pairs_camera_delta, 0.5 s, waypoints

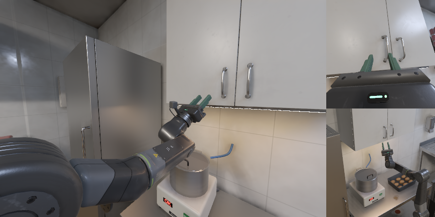R 181 -47 487, 69 -66 30, 46 8 -88, 44. Camera 1440, 0 -100 -10

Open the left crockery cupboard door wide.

position x=+77 y=-61 z=+0 rotation rx=-0.4 ry=+0.7 rz=+1.0
